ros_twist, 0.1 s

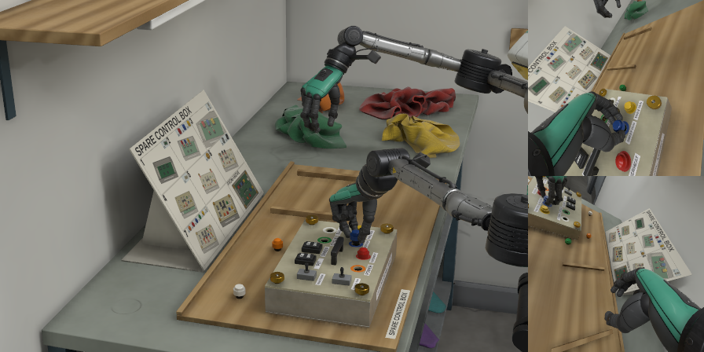R 662 -198 185, 0 -1 -100, 54 84 -1, 37, tips 15 21 124, 23 72 125, 6 73 125, -10 40 66, -21 39 60. L 489 197 99, 1 -1 -100, -76 65 -1, 17, tips 15 -31 124, 24 -63 125, 6 -63 125, -10 -43 56, -22 -42 51. Base. Camera 162 1782 898, 29 -88 -38, -95 -31 -2

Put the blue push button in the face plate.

right_twist: {linear: {x: 0.000, y: 0.000, z: 0.000}, angular: {x: 0.00, y: 0.00, z: 0.00}}
right_gripper: {position: 0.037}
right_thumb: {thumb_x: 0.000, thumb_y: 0.000, thumb_z: 0.000}
right_index: {index_x: 0.000, index_y: 0.000, index_z: 0.000}
right_middle: {middle_x: 0.000, middle_y: 0.000, middle_z: 0.000}
right_ring: {ring_x: 0.000, ring_y: 0.000, ring_z: 0.000}
right_little: {little_x: 0.000, little_y: 0.000, little_z: 0.000}
left_twist: {linear: {x: -0.002, y: 0.000, z: -0.018}, angular: {x: 0.00, y: 0.00, z: 0.00}}
left_gripper: {position: 0.002}
left_thumb: {thumb_x: 0.000, thumb_y: 0.000, thumb_z: 0.000}
left_index: {index_x: 0.000, index_y: 0.000, index_z: 0.000}
left_middle: {middle_x: 0.000, middle_y: 0.000, middle_z: 0.000}
left_ring: {ring_x: 0.000, ring_y: 0.000, ring_z: 0.000}
left_little: {little_x: 0.000, little_y: 0.000, little_z: 0.000}
cmd_vel: {linear: {x: 0.000, y: 0.000}, angular: {z: 0.00}}
